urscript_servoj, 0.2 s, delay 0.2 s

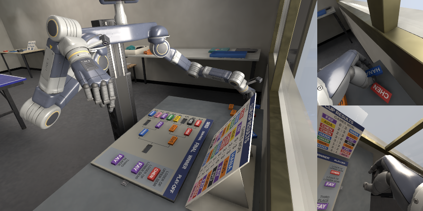R joints 71 72 -35 114 71 -114 21, 400 -350 335, 0 0 -100, 100 -1 0, 17, tips 15 24 124, 15 69 125, 7 43 74, -10 40 66, -22 39 60. L joints 61 55 -76 67 11 -75 111, 563 523 35, 37 3 -93, 8 -100 0, 11, tips 15 -28 124, 16 -64 125, 6 -44 67, -10 -40 59, -21 -40 54. Torso joints 556. Base. Camera 838 -554 546, -65 62 -44, 71 70 -7
servoj([1.2310, 1.2486, -0.6095, 1.9943, 1.2309, -1.9874, 0.3620]) # right
rq_move(209) # right
set_thumb([0.015, 0.024, 0.124]) # right
set_index([0.015, 0.069, 0.125]) # right
set_middle([0.007, 0.043, 0.074]) # right
set_ring([-0.010, 0.040, 0.066]) # right
set_little([-0.022, 0.039, 0.060]) # right
servoj([1.0662, 0.9547, -1.3341, 1.1689, 0.1982, -1.3107, 1.9450]) # left
rq_move(227) # left
set_thumb([0.015, -0.028, 0.124]) # left
set_index([0.016, -0.064, 0.125]) # left
set_middle([0.006, -0.044, 0.067]) # left
set_ring([-0.010, -0.040, 0.059]) # left
set_little([-0.021, -0.040, 0.054]) # left
set_torso([0.556])
set_base([0.000, 0.000, 0.0000])

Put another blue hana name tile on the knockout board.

servoj([1.2314, 1.2455, -0.6121, 1.9951, 1.2280, -1.9856, 0.3608]) # right
set_thumb([0.015, 0.025, 0.124]) # right
set_index([0.016, 0.068, 0.125]) # right
set_middle([0.007, 0.044, 0.074]) # right
set_little([-0.021, 0.040, 0.059]) # right
servoj([1.3328, 0.9254, -1.4802, 1.4265, 0.3450, -1.0618, 1.5348]) # left
rq_move(255) # left
set_thumb([0.016, -0.039, 0.121]) # left
set_index([0.017, -0.053, 0.122]) # left
set_middle([0.006, -0.044, 0.063]) # left
set_ring([-0.010, -0.042, 0.056]) # left
set_little([-0.021, -0.041, 0.052]) # left
set_base([0.000, 0.000, 0.0001])
